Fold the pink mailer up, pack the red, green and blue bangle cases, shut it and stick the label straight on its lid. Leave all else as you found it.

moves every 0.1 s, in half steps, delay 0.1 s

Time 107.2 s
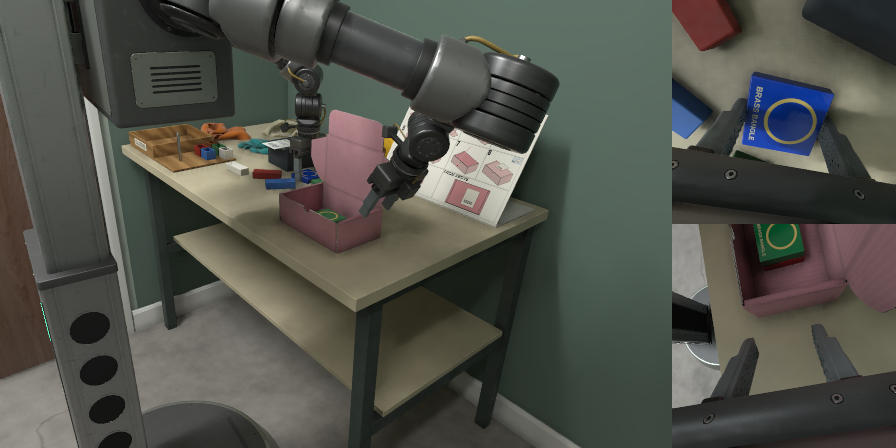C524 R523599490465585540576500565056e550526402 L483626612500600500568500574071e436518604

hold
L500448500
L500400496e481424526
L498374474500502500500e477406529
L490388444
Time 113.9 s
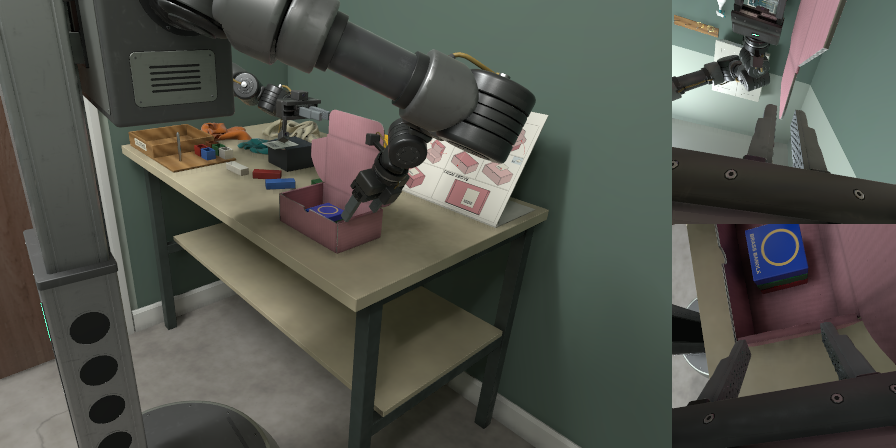C524 R515607500465585540576501564073e548533413 L497566555565500424576504564010e394532613

R497518501501500498500 L517500482
R496518500 L503502490503500495500
R496518500 L493506487523500471500
L486510481546500445500
L481514476561500431500e498492504
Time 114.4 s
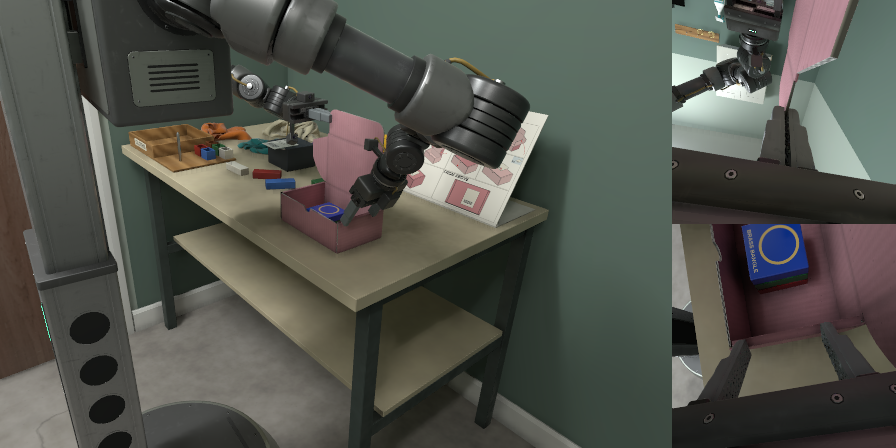C524 R515609501466585541577499564072e547534414 L500566550564500423576493564002e398533612

L483520477564500425500e505492503
L486526479566498425500
L488530480566498425500
L491534484566498425500
L494538485566498425500
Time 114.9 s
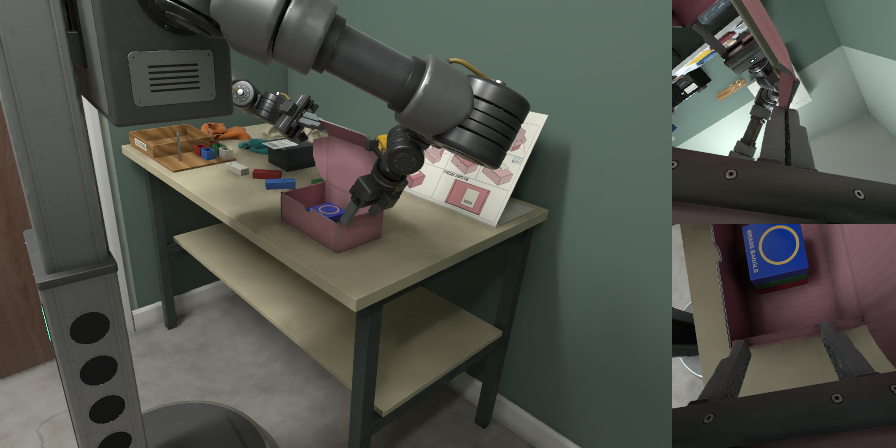C524 R515609501466584542577499564072e547535413 L495569546564499423553429546002e397532612

L500540491566498425500e519506494
L504540493565498426500e523504495
L508540498566498425500e526506494
L512540500565496426500e524510493
L516538504565496426500
